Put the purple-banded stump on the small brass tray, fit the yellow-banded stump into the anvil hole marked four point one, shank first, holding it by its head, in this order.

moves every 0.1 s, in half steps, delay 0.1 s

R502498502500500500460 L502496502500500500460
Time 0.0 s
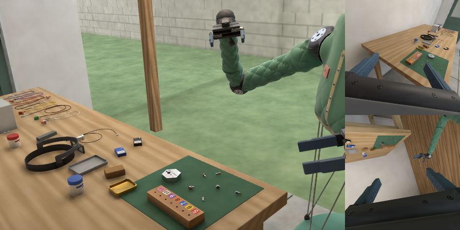C521 R549567613490529405599490486110e584648739 L556587408405524520524513596110e678673428

R498502496502498506460 L493500513502498496460
R489508489507496513460 L478506530501496490460
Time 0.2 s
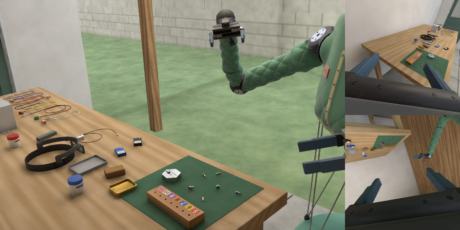C521 R548568613490530405599492487089e583648739 L555587408405525520523512596087e678673428

R478516480512494521460 L460514551503496482477
R470522472516492527460 L445520566504494476500
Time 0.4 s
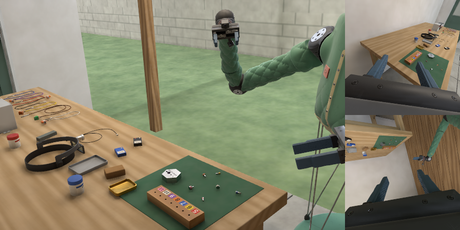C521 R547569611490532406599497488060e582648738 L553588411406528519523511597064e678672427

R469526466518490529474 L440520575506490471500
R469524466518490531500 L440522575506490471500
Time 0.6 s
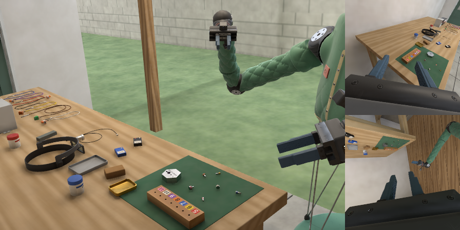C521 R543572607489538408599510493024e577646734 L544591420409539516520506598064e677664421

R469524468518490531500 L440520577504490474500
R467524466519488533500 L440522577504488472500
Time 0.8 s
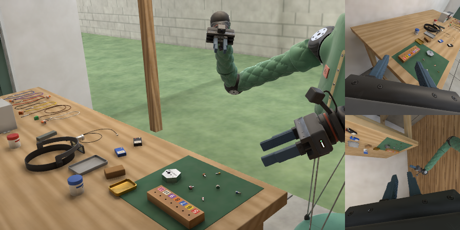C521 R540574604489541409598519496024e575646733 L540594426412545515518503598064e676661418

R465526467520488531500 L440520577504486472500
R467524466520486531500 L440520577504486474500
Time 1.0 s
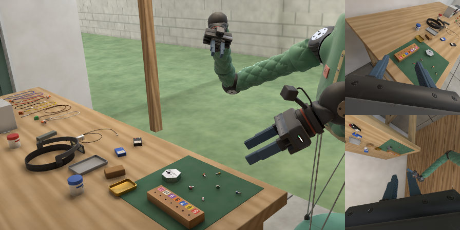C521 R535578599488547413595532504024e570643728 L531597435418556511512499599064e671647410

R470522470518486529500 L442518575502488476500
R472522472516488525500 L447516568502488476500
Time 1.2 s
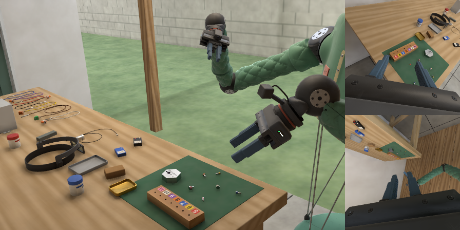C521 R532581596487552415591541511024e567642726 L525599443423563507507497600064e666635404

R476518476516488523500 L454514560502490480500
R483512483511492517500 L469508544501492486500
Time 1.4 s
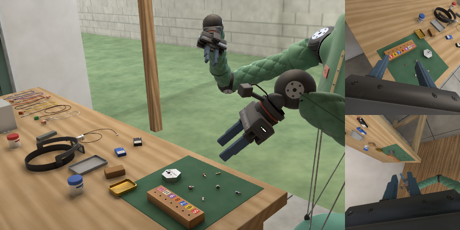C521 R529583593486555418586547517024e564640723 L519601449428569505503496600064e661620399

R491506491507494510500 L482504529501494490500
R495504492505496508500 L486500523502496494500
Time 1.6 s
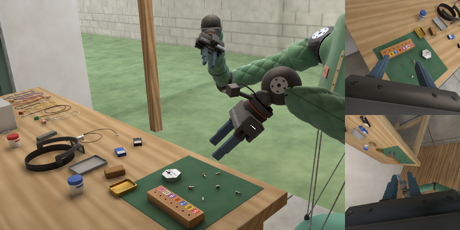C521 R528584591486557419584550521024e563639722 L517602452430572503500496600064e659611397

R493504492505496508500 L486502521502498494500e483416487
R493504492505496508500 L486502521500498494500e481406489
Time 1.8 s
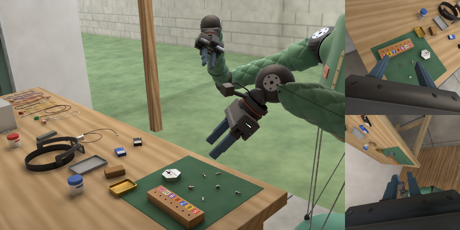C521 R527585590486558420583552522024e563639722 L516603454431573503499496600064e658607396

R492504495505496508500 L489502517500496494500e489374491
R492504495505496508500 L491502517500494494500e496336494
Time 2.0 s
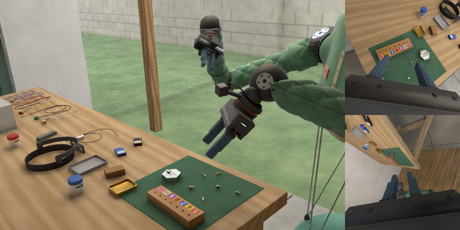C521 R526585589485559420581553525024e562639721 L514604456433574502498496600064e656600395

R493506492507494508500 L488502523501494492500e490306503
R491506489507492510500 L480502532501494490500e465298519
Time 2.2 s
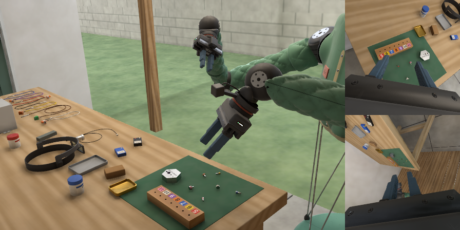C521 R525586588485560422578555528024e561638720 L512604458435576500495496600064e656577395

R487508487509492511500 L477506536501494490500e450310532
R485510487509492511500 L475508536499494490500e439348539
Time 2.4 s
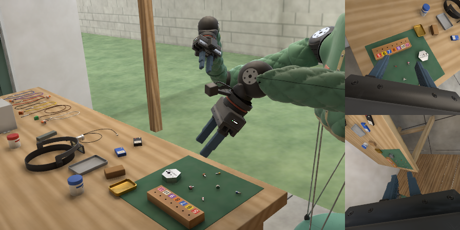C521 R524587587485561422576557531024e560638719 L510605460438578499493496600064e654567396

R485512485509492513500 L473506534499492488500e427374544
R483512481511490515500 L465510545499490486500e406374557
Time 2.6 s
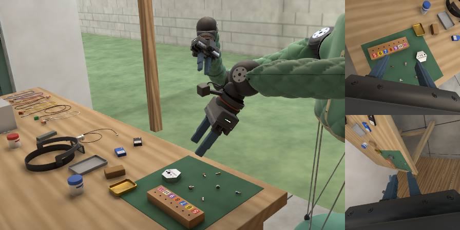C521 R522589586485563424573559535024e559636718 L507606464441581497490496599064e649551399

R478516476515486519500 L458514557501488482500e387376571
R472520472518482523500 L451522566499488482500
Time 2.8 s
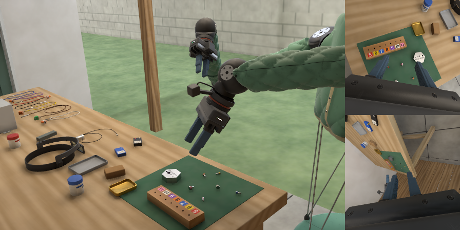C521 R520590583484566426568561540024e557635716 L503608468446584495486497599064e641539404

R468524470520480525500 L447532570499488482500
R470522470520480523500 L449542566499490488500
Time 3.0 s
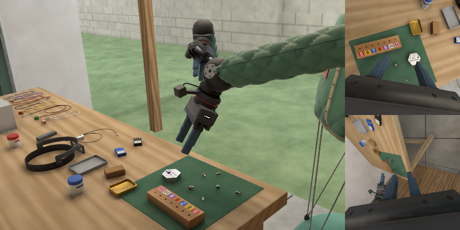C521 R515594579484570431557564551024e553632712 L496612477453588491480499598064e622523416

R471520468520480523500 L452548560500494494500
R476516472515482519500 L463546547500498498500e411504543
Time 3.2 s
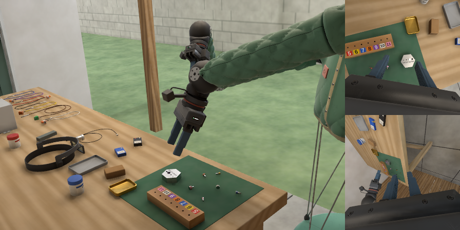C521 R513596577483573434550564558024e552631710 L491616482456589490478500597064e617520420

R482510479511486513500 L475536534e434522523
R491506491507492508500 L487520519
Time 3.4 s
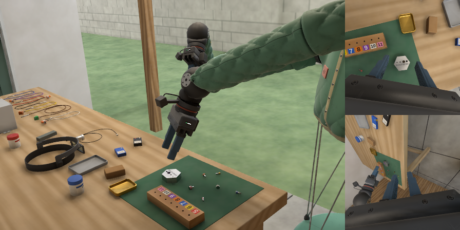C521 R510598574483575437542564564024e549629707 L487621486457590490477500597064e608519425

R500500498 L497506510
hold
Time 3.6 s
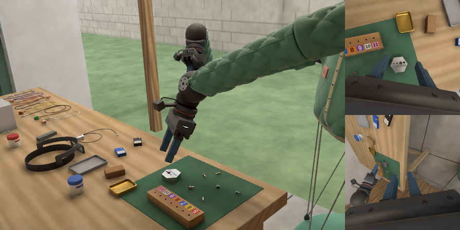C521 R509599572483576438539563567024e548628706 L486624488457590490477500597064e604521426

R502496504
L502496500
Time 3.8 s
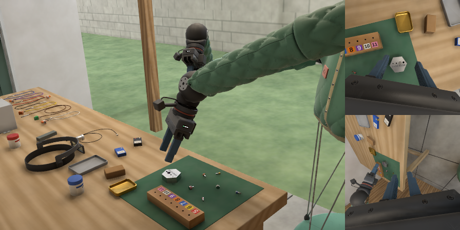C521 R509598573482576438539563567024e548628706 L486623488456589490478500597064e604521426

hold
L502496500
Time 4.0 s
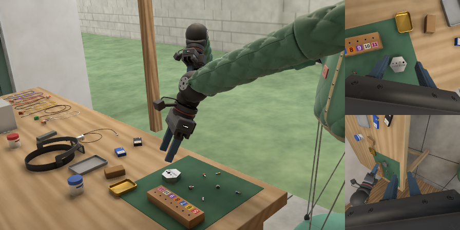C521 R509599573482576438539563566024e548628706 L486623488457589490477500597064e604521426

R504494502 L504494500
R504494502500500502500
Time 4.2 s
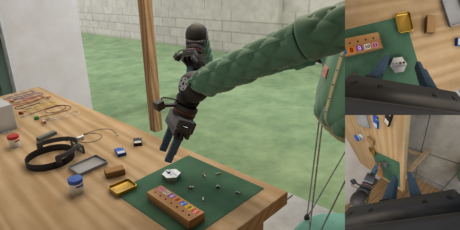C521 R509598573482576438540563566024e548628706 L486623488457590490477500597064e604521426

hold
hold
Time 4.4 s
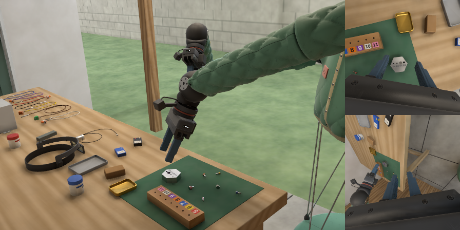C521 R509598573482576438539564567024e548627706 L486623488457589490477500597064e605521426

L502500502500500500460
L502518502500500500460
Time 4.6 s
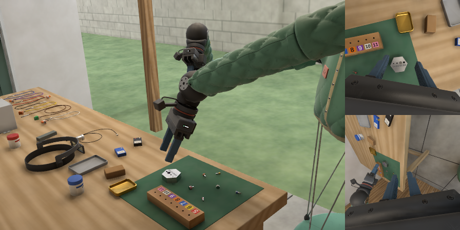C521 R509598573482576438539564567024e548627706 L486623488457590490477500597064e604521426

L502540502500500500460
L502548502500500500460
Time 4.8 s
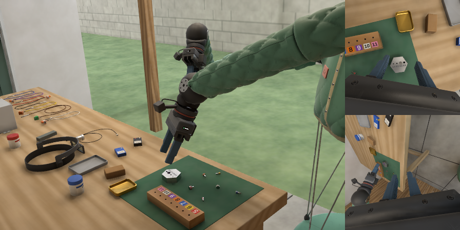C521 R509598573482576438539564567024e548627706 L486627488457590490477500597041e603522426

L500542502500500500477
L502528504
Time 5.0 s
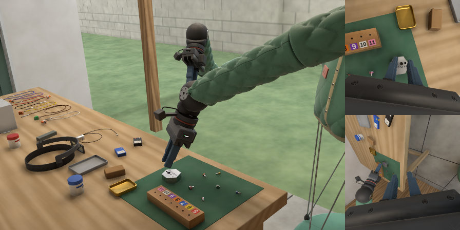C521 R509598572482576438539564567024e548627706 L486632488457590490478500597018e601524426

L502518502
L502512502
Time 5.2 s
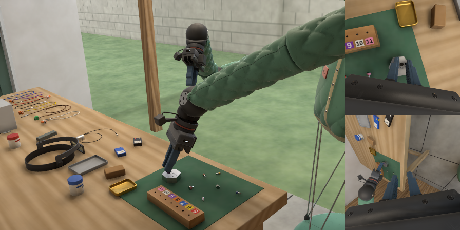C521 R509598573482576438539564567024e548627706 L486635488457590490477500597018e600525427

L502512502
hold
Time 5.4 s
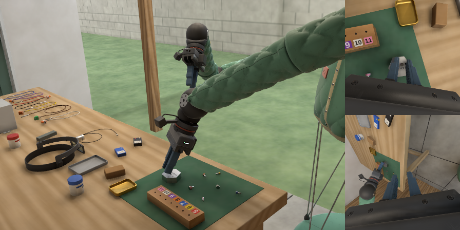C521 R509598573482576438539564567024e548627706 L486636488457590490478500597018e599525427

L502500502
hold
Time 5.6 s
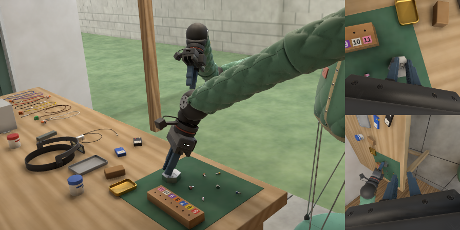C521 R509598573482576438539564567024e548627706 L486637488457590490478500597018e599525427

hold
hold
hold
L502496504
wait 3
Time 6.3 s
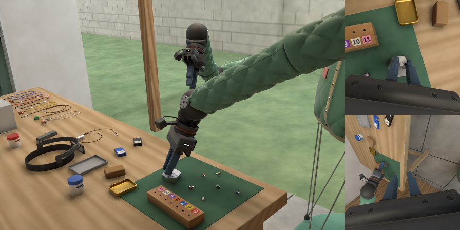C521 R509598573482576438539564567024e548627706 L486637488457590490477500597018e599525427

L504496502500500500490
hold
L502496502
